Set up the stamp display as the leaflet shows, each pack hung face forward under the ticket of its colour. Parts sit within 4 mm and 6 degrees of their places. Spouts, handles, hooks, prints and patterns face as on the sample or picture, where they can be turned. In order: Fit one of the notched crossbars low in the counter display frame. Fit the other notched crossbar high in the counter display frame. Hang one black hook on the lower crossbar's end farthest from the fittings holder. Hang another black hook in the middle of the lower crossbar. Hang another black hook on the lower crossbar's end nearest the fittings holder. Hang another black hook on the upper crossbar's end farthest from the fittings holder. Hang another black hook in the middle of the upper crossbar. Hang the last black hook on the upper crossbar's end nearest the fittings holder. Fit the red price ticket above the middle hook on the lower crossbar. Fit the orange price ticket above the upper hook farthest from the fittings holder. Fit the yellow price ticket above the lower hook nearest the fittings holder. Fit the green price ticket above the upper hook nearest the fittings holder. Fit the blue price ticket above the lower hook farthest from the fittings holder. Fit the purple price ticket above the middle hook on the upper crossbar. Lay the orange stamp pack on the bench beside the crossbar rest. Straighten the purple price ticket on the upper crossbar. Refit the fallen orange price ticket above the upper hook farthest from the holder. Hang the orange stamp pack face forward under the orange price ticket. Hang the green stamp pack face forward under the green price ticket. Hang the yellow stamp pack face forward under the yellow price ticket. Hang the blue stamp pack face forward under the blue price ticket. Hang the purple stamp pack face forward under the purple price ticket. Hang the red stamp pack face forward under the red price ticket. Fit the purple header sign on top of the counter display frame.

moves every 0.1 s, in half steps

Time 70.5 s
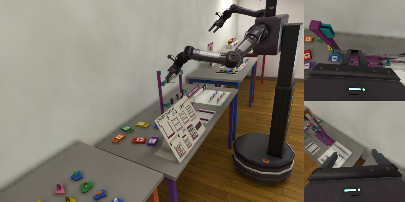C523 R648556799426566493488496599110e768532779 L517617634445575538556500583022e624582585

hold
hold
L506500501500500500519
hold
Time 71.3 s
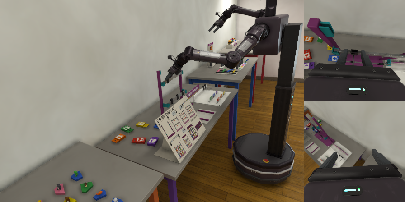C523 R648556799426566493488496599110e768532779 L517618634445574538556500583041e625582585

hold
hold
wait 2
L504494499
hold
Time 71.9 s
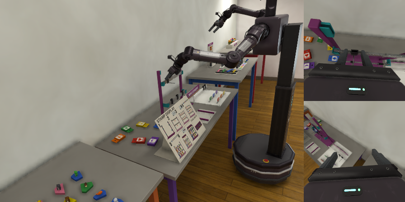C523 R648556799426566493488496599110e768532779 L517617634445574538556500583041e625582585

hold
hold
L523478491498500500500
L542460486496500501500
L561466505488506501500
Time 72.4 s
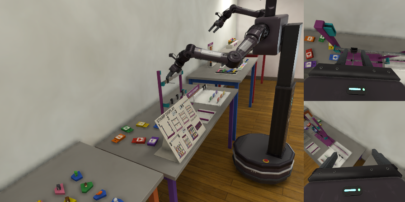C523 R647556799426566493488496599110e768532779 L521613632445575537556501583041e627581582

L573486531480510501500
L578506554476512501500
L577522569474514502500e499494496
L576532573478510501500e495488497
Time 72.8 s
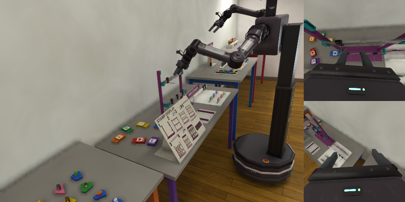C523 R648556799426566493488496599110e768532779 L535613640446579529562514577041e629581579

L573536569484506502500
L573540569488504501500
L571544570492502500500
L569546570496498501500
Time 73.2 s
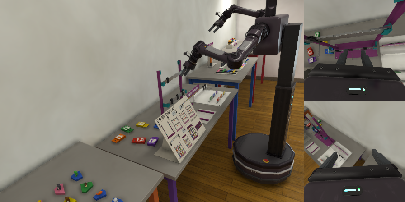C523 R648556799426566493488496599110e768531779 L552623658447582521565524572041e628585582

L569546570498496500500
L569546570498496500500
L567548571500496500500
L565550571502496500500
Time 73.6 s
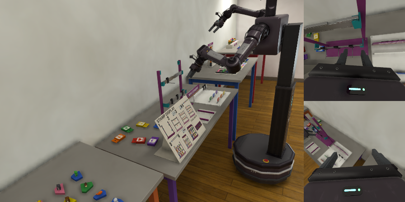C523 R648556799426566493488496599110e768531779 L565632672446582518563525573041e629594591

L565550571502496500500e518552551
L565548571504496499500e521548548
L565548571504496499500e513532540
L565548571506496499500e504516536
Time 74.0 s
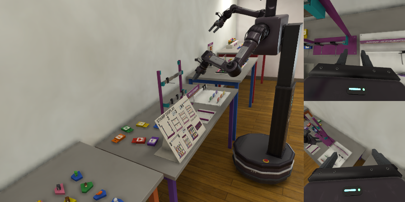C523 R648556799426566493488496599110e768532779 L579644689446582518561524576041e633604601

L564548574508496498500e496508536
L562548574509496496500e488502540
L562548576509498496500
L563546578511498495500
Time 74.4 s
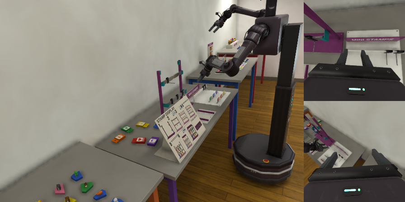C523 R648556799426566493488496599110e768532779 L595656708447582521558518579041e632605610

L561546578511498495500
L561546578513498495500
L559546577515498494500
L554546576513498495500
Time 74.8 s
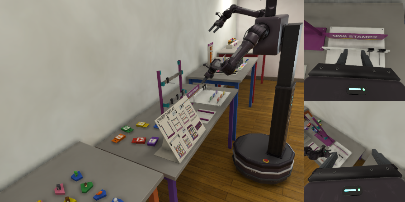C523 R648556799426566493488496599110e768532779 L608667725449582527557508582041e631606622

L545546572513498495500
L530544559512500497500e507498560
L512542542508500498500e507496550
L496540528e509500539
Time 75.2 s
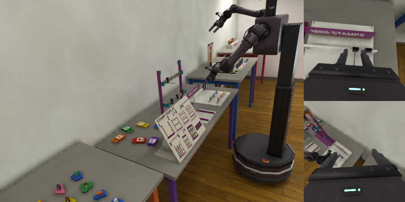C523 R648556799425566493488496599110e768531779 L614677739451581532556501583041e633606635

L487536515e509500531
L489520507
hold
hold
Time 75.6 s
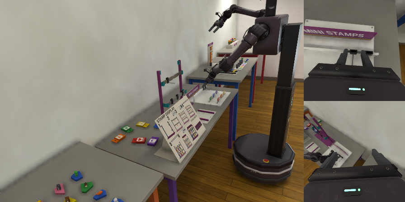C523 R648556799425566493488496599110e768531779 L613682742451581533556500583041e634606639

hold
L499498496
hold
L497500497
L497500495
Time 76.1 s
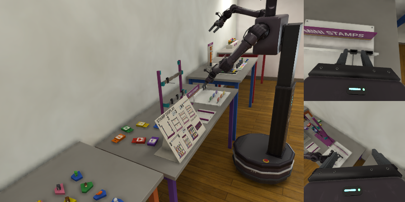C523 R648556799425566493488496599110e768532779 L612682742451581533556500583041e634606639

L497500495
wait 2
L500498498500500500460
L500498498500500500460
L500498498500500500460
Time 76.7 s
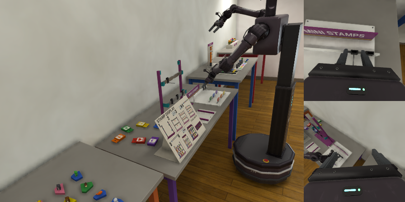C523 R648556799425566493488496599110e768532779 L612683741451581533556500583041e634606639

hold
L502498498502500500464
hold
L501498496500500500500
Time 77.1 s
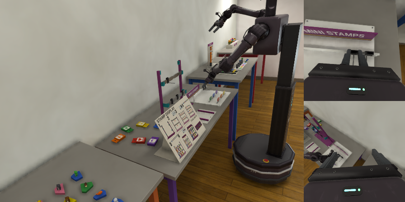C523 R648556799425566493488496599110e768532779 L612683741451581533556500583023e634606638

hold
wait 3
L502470498
L499442496
L493432489502504500500
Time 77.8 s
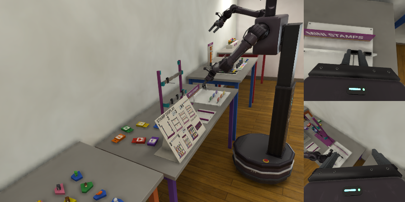C523 R648556799425566493488496599110e768532779 L612676741451581533556500583022e633606636

L487436480503510497500
L474436467507518494500e479492443
L465434455511524493500e475484428
L457432446512528491500e475476419
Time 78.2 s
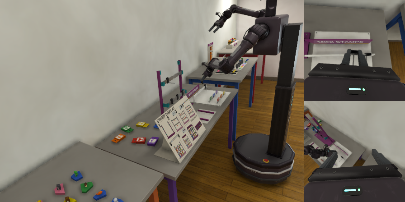C523 R648557799425566493488496599110e768532779 L608664736457581541564495576022e628604623

L456432440510530491500
L453434439509528494500
L451436437507524496500
L448438436503520497500
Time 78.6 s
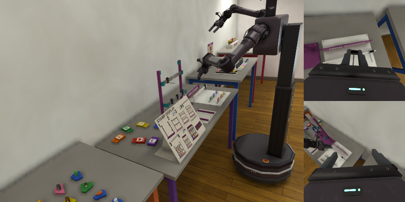C523 R648556799425566493488496599110e768532779 L596648722473578556580486559022e624595606

L448440434502516498500
L446440432500510502500
L443444431497506505500
L443446431495504505500e488448464
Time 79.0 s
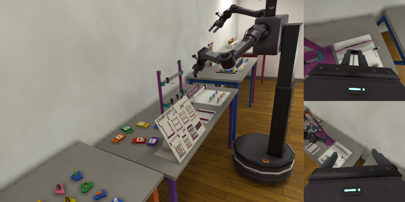C523 R648556799426566493488496599110e768532779 L584635707477578558585487551022e621585594

L441446429494500508500
L438448428490496510500
L438452426488492511500
L436452424489490513500
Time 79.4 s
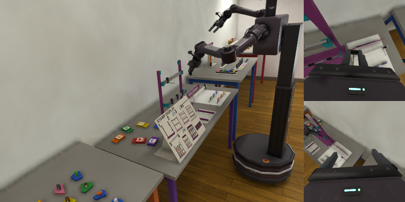C523 R648556799426566493488496599110e768532779 L570624691470580552584497554022e620574587

L436452424489488513500
L435454422489486513500
L435458422488484511500
L435460422492482508500
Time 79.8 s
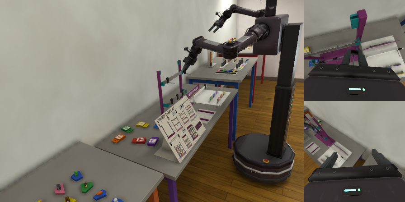C523 R648556799426566493488496599110e768532779 L557615677460581542579508561022e620566581

L435464421495480505500
L437474422500478500500
L440482427505474497500
L445494439508474492500
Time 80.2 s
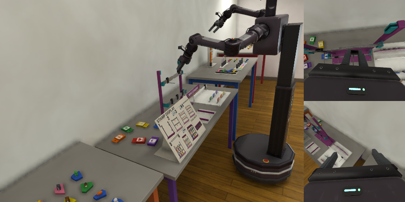C523 R648556799426566493488496599110e768532779 L541608658452581533566509574022e622561578

L453506455512476489500
L459510481511484493500
L467510499505492497500
L482506504
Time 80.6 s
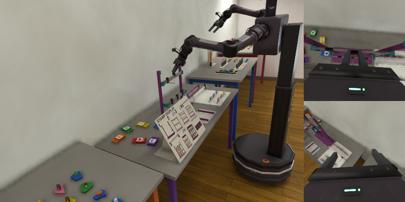C523 R648556799426566493488496599110e768532779 L531610652453582533557500582022e620564582

L497500503500498500500
hold
hold
hold
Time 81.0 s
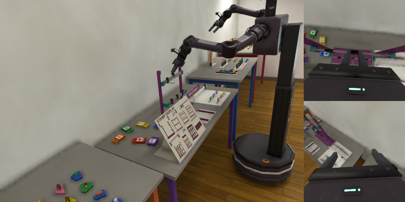C523 R648556799426566493488496599110e768532779 L530610653453582532556500583022e619565583

hold
L504500501
L509498502
hold
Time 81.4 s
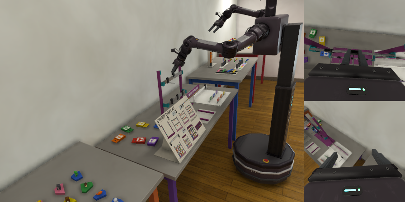C523 R648556799426566493488496599110e768532779 L531611653453582532556500583022e619565582

hold
hold
hold
L502500500
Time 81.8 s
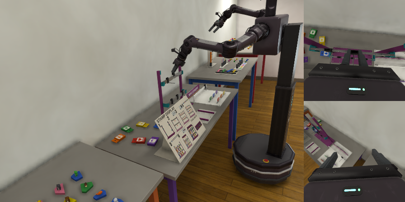C523 R648556799426566493488496599110e768532779 L531610653453582532556500583022e619565582

L500500500500500502500
L498502502
L500504500
L504508499
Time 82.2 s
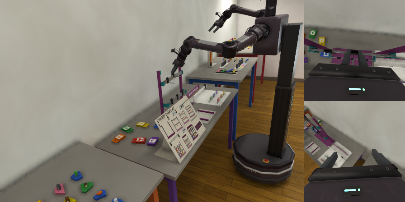C523 R648556799426566493488496599110e768532779 L530612653452582533556500583022e619565583

L504508499
L504508499
L504508499
L504508499
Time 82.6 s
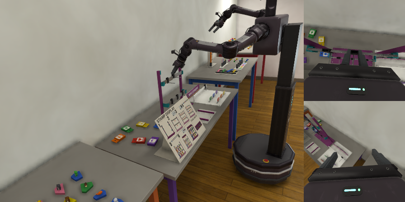C523 R648556799426566493488496599110e768532779 L530614654452582533556500583022e620566582

L504508499
L504508499
L504508499
L504508499
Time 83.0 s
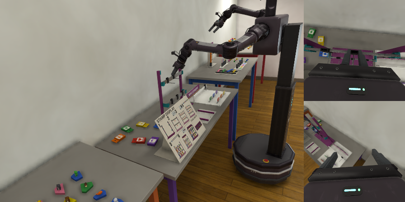C523 R648556799426566493488496599110e768532779 L530616654452582533556500583022e620566582

L504508499
L504506499
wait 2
L503498497500500500519
hold
